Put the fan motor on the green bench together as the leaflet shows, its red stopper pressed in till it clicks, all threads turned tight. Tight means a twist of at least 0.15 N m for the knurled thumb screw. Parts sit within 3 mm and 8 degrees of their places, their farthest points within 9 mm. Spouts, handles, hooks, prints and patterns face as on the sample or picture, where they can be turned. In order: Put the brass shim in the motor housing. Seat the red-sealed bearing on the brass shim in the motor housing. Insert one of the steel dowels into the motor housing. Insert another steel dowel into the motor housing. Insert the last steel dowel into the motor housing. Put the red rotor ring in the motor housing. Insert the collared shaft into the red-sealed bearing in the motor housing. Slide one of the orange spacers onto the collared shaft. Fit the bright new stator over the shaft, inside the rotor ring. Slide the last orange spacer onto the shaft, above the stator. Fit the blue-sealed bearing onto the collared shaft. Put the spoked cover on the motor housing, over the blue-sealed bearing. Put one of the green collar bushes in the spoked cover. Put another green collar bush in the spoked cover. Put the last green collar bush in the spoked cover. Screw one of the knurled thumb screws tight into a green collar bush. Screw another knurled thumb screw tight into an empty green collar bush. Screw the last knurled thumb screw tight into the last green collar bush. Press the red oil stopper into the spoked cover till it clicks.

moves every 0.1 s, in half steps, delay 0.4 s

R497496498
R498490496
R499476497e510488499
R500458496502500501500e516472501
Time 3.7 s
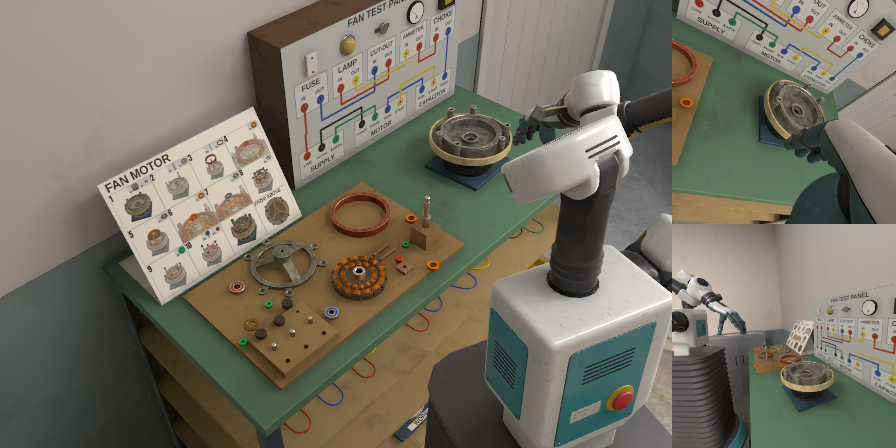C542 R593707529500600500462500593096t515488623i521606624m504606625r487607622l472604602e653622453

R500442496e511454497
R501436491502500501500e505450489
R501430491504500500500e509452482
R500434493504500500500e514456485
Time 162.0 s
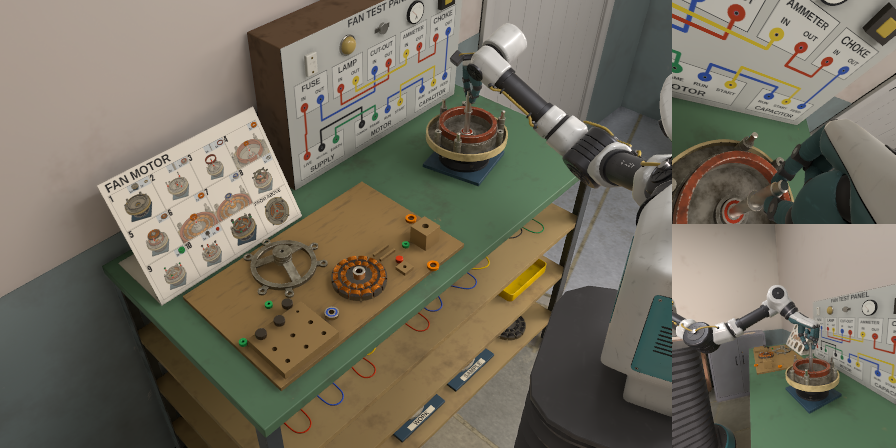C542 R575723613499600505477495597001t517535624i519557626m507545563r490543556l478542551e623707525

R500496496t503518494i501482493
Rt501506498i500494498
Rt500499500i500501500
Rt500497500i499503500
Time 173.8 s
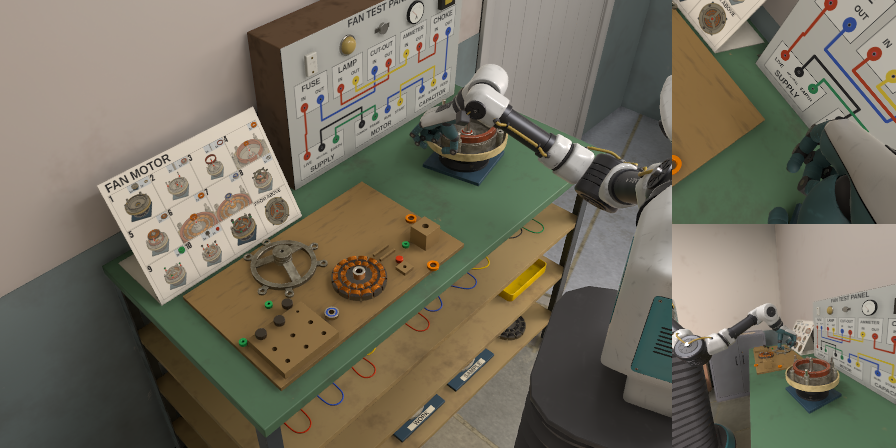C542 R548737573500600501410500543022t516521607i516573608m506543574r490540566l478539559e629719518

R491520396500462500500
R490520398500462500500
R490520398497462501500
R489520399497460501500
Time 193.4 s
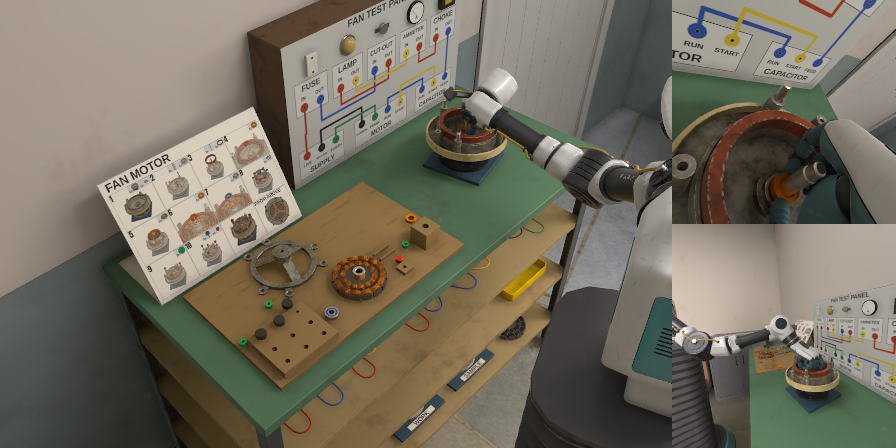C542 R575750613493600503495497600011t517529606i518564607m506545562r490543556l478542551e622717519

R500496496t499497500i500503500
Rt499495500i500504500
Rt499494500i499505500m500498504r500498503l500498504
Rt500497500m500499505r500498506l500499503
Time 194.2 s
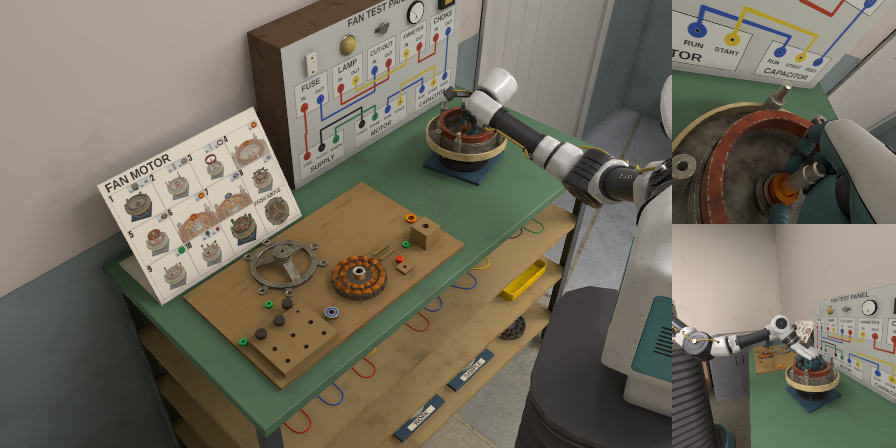C542 R575750613493600502495497600017t517525606i518568607m506545563r490543556l478542551e622716519

R499438497503492499500
R499414494501484498500t500498500r500500502
R494398487501476498500m500502501r500500501l501500501
R486404473501470498500m500500496
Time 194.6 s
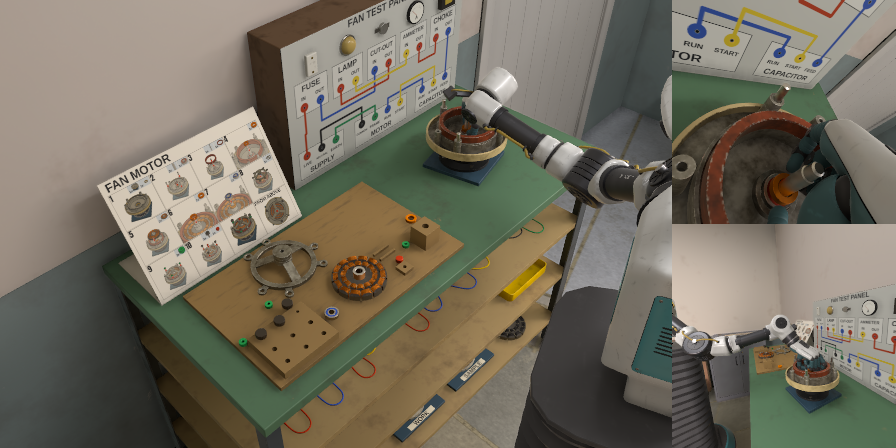C542 R575749613493600502495497600019t517523606i517571607m506543573r490541562l478540557e622716519

R472436454501464498500m500499495r500500501l500500501
R457472436501462498500m500499495
R448504421501460498500
R443518413501460498500
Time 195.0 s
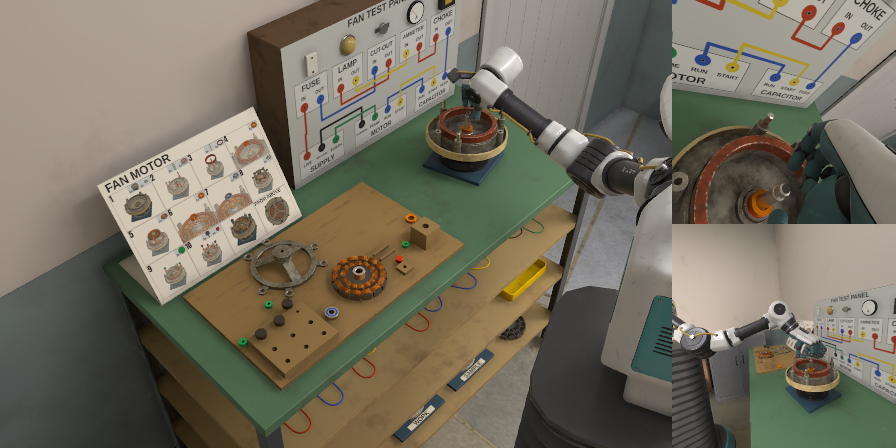C542 R574734613493600503485496599024t516520606i516574607m506544580r490540565l479539558e625712523

R442526411501460498500
R440526411501460498500
R440526411499458497500
R441524412499460497500
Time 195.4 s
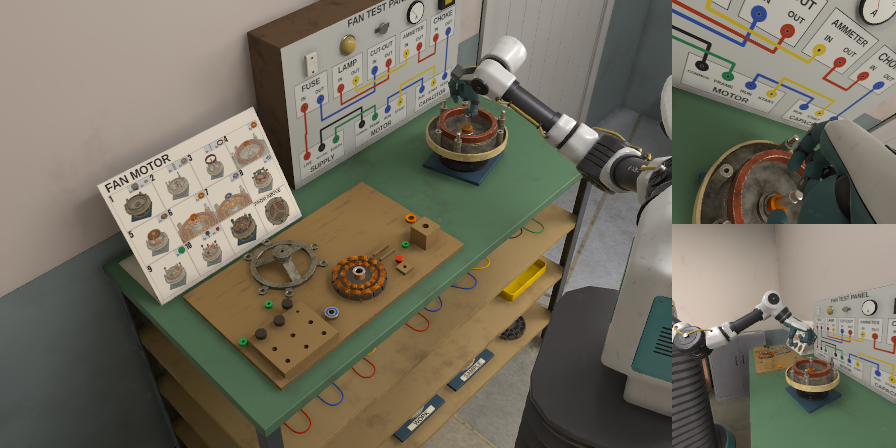C542 R566727601494600503459495591024t517520606i516574607m506544574r490540566l478539559e630711523

R441526412501460498500
R441526412501460498500
R440524414501460498500
R440522414499460497500
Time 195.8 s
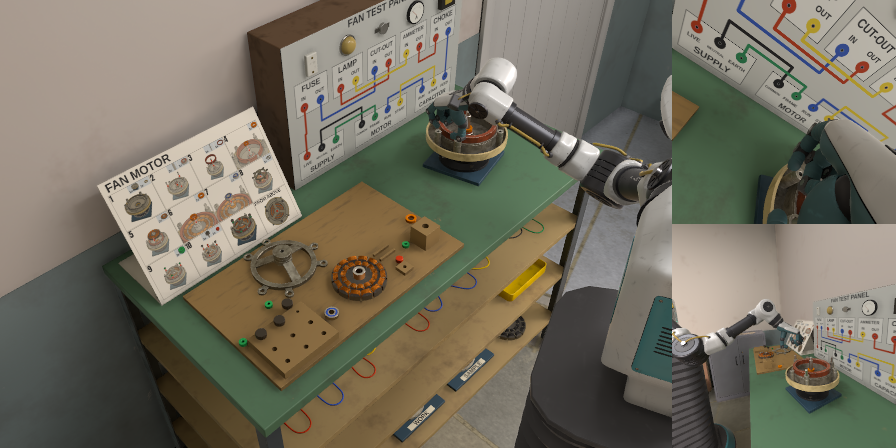C542 R556732586495600503438495578024t517520606i516574607m506544574r490540566l478539559e631718518

R441526412499460497500
R441526412500460500500
R441524412500460500500
R441524412499460497500
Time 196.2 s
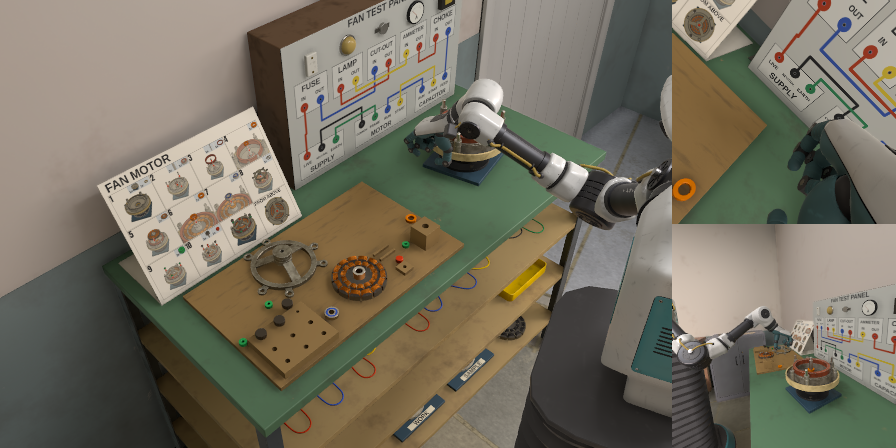C542 R544738568497600502418496558024t517520606i516574607m506544574r490540566l478539559e625726512

R441524412499460497500
R441526412499460497500
R441524412500460500500
R443524413500460500500
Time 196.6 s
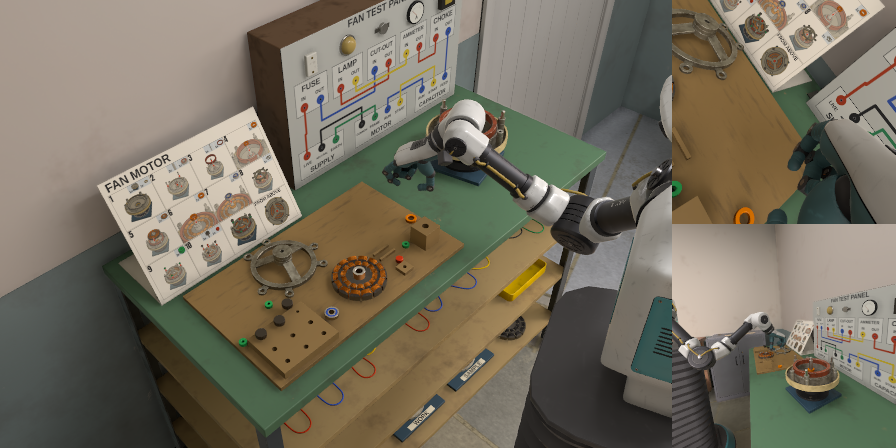C542 R531745548497600501404497529024t517520606i516574607m506544574r490540566l478539559e614734502

R443524413500460500500
R442524415499462497500
R444524416499462497500
R448520424498466499500
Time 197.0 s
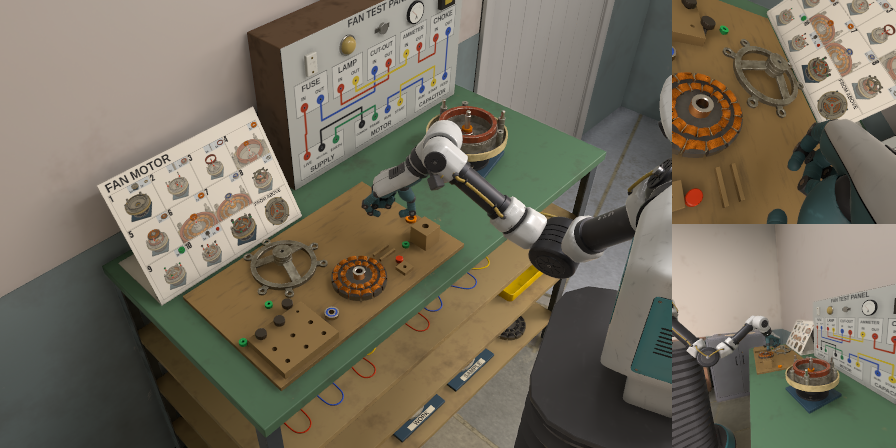C542 R519751530499600501400499501024t517520606i516574607m506544574r490540566l478539559e600737490

R465516443500474500500
R478508463500484500500
R490502482500492500500
hold
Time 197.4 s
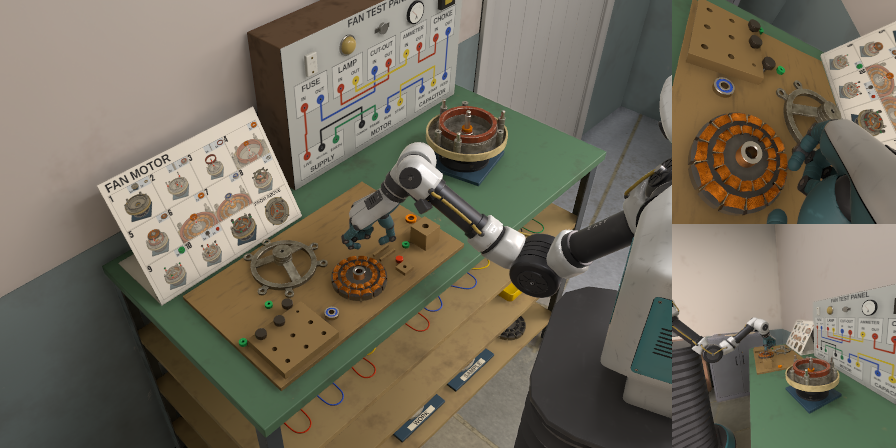C542 R507756513500600500404500473024t517520606i516574607m506544574r490540566l478539559e588737478

hold
hold
hold
R502506497
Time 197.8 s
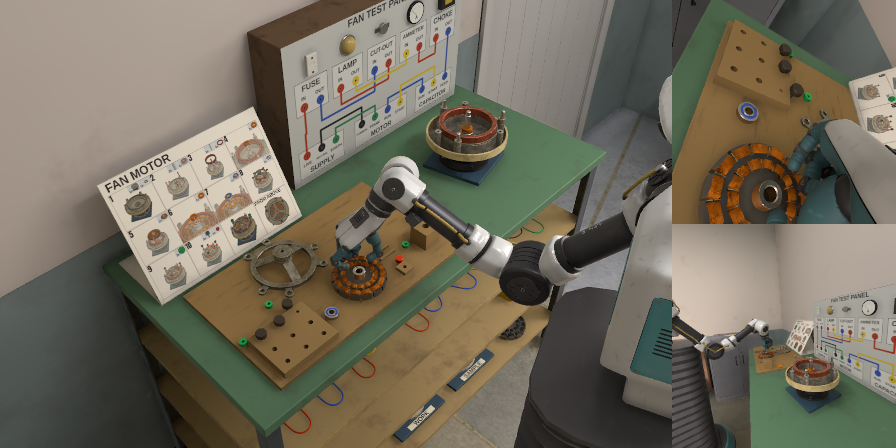C542 R502759505501600500408501460024t517520606i516574607m506544574r490540566l478539559e583735473

R505518496
R505526496
R504528498
R501526498
R501522498502500501500
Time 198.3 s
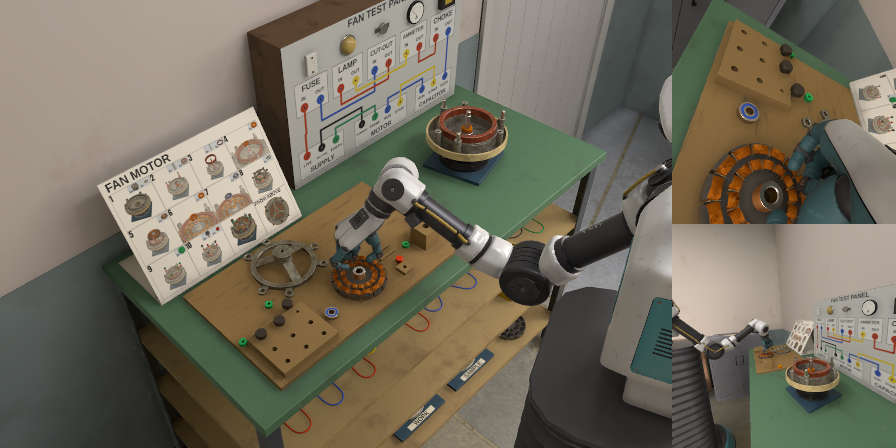C542 R502760505500600500408500460024t517520606i516574607m506544574r490540566l478539559e583735473

hold
R502504497
Ri500500501
Rt500504501i500496501
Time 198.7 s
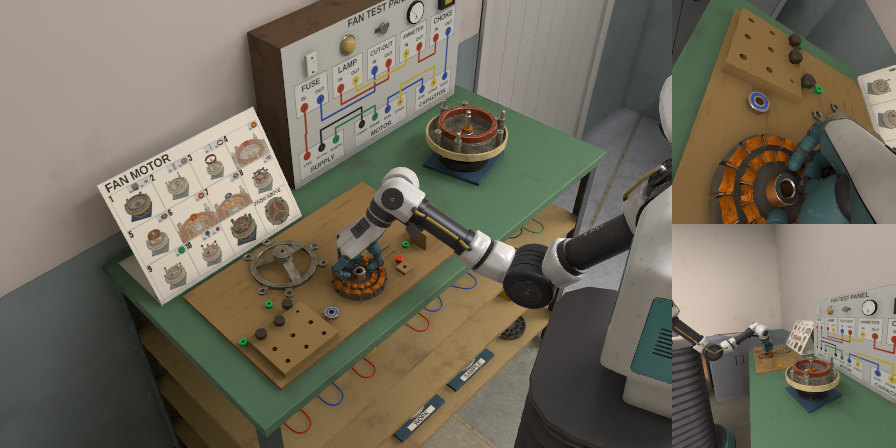C542 R502766505501600500408501460024t517520606i516574607m506544574r490540566l478539559e585737472

hold
Ri500496501
Rt501504500i501495500
hold
Ri500496501
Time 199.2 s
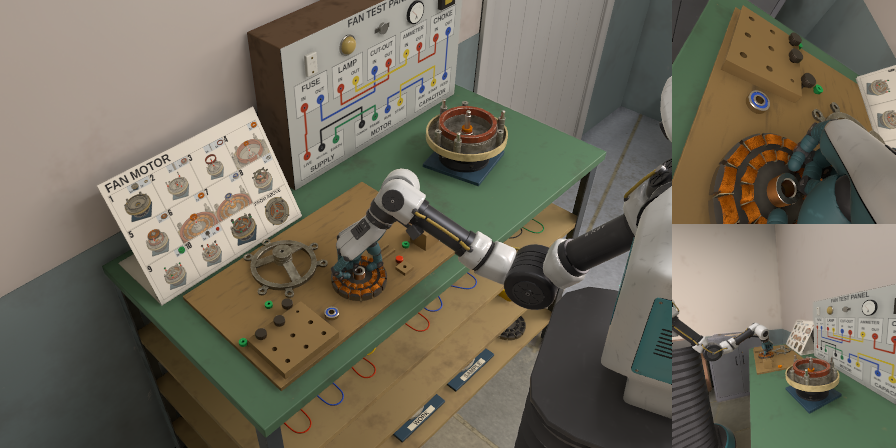C542 R502766505499600501408500461023t517520606i517573607m506544574r490540566l478539559e585737472

Rt499497500i500496501
Ri500495500
Rt500498501i500499500
Rt501509498i502493496m500500499r500500499l501500499
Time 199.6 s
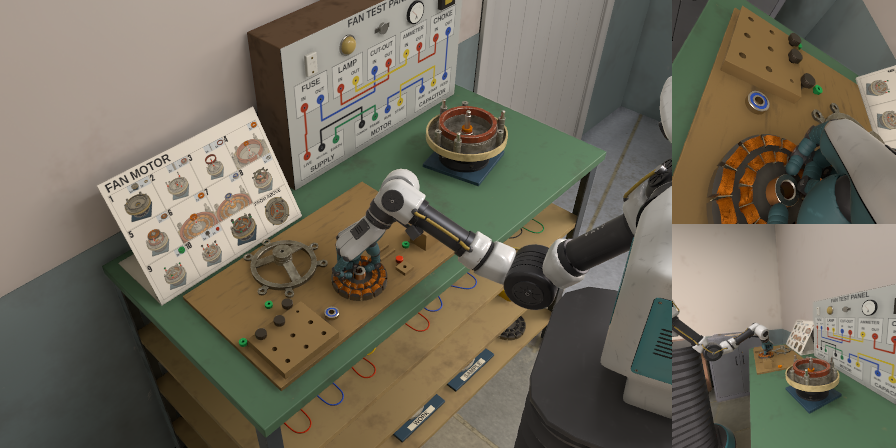C542 R502766505499600500408499461017t517525607i517568607m506544574r490540566l478539559e585737472

Rt502518494i503486492m500500497r500500497l501500497
Rt502524490i504480487
Rt502522490m500500497r500500497l500500497
Rt502524489i504477486m500500497r500500497l500500498
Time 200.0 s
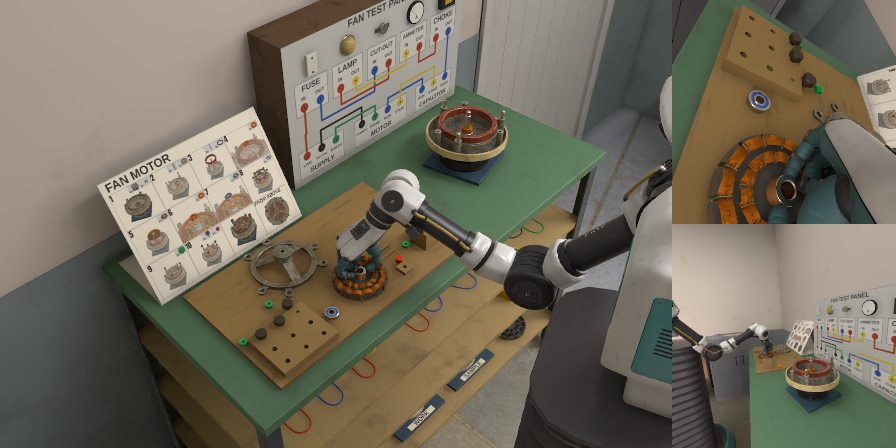C542 R502767505500600501408500461015t517524606i518564608m506544574r490540566l478539559e585737472

Rm500500497r500500497l500500498
Rm500500497r500500497l501501498
hold
Rt503523488m500500497r500501497l500501498
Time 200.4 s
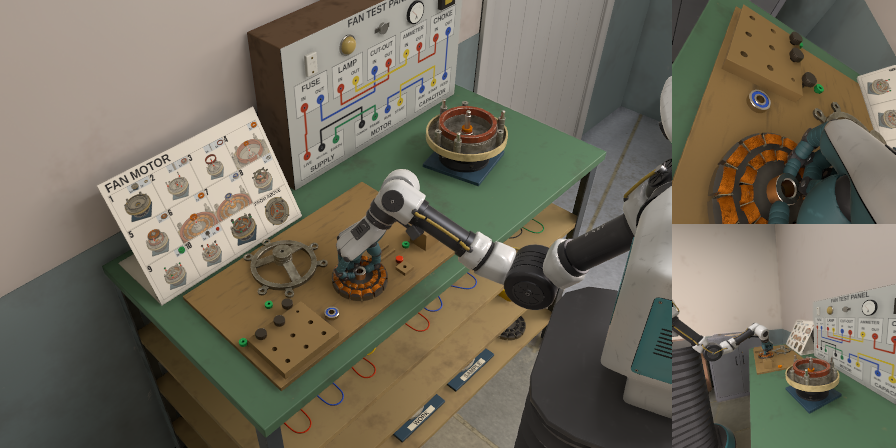C542 R502767505500600501408500460012t517527606i518564607m506544571r490540563l479540557e585737472

hold
Rm500500497l500500498
hold
Rm500501498r499501499l500501499
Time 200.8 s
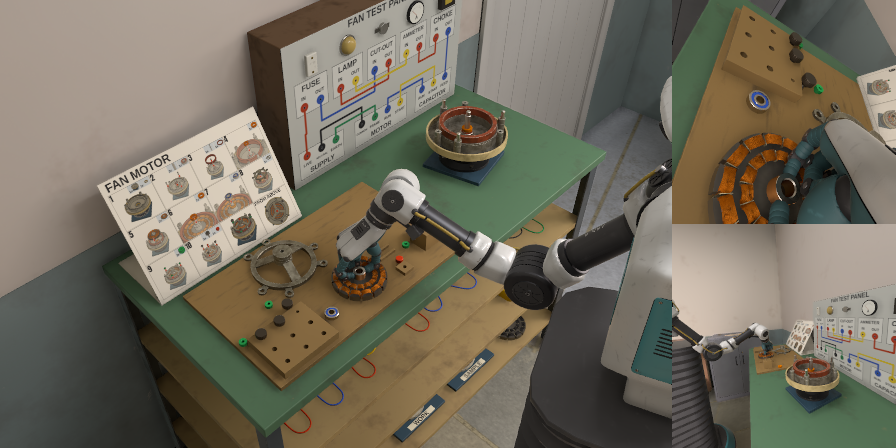C542 R502766505500600501408500460011t517528607i518564608m506544567r490540559l479540554e585737472

R502500497
R502494497
R502488497r500502499
R502484497
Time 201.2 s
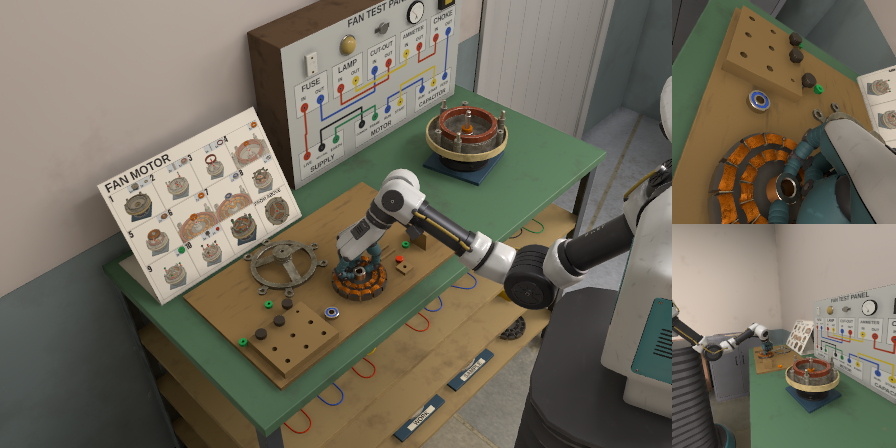C542 R502766505500600501408500460011t518528607i518564608m506544564r490541557l479541551e585737472

R501480498
R501478498
R499474497
R499474497t501523486i505477483
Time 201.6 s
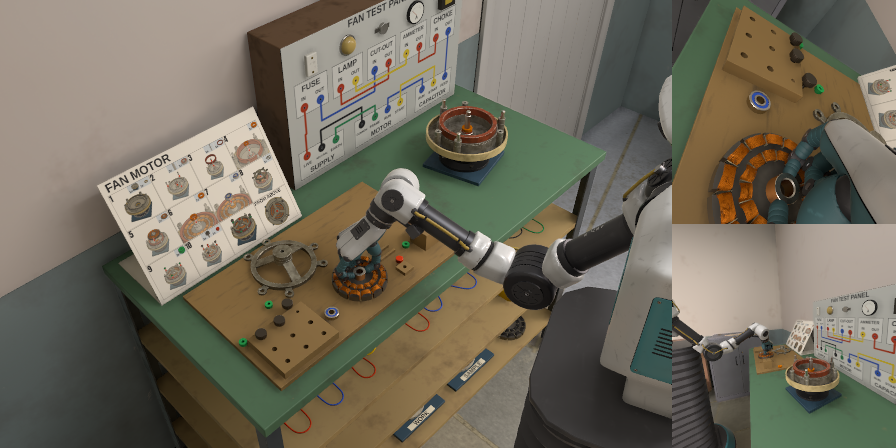C542 R502766504500600500408500460011t518528607i518564609m506545563r490542556l478542551e585737472

R499474497
R501468498
hold
R499480497
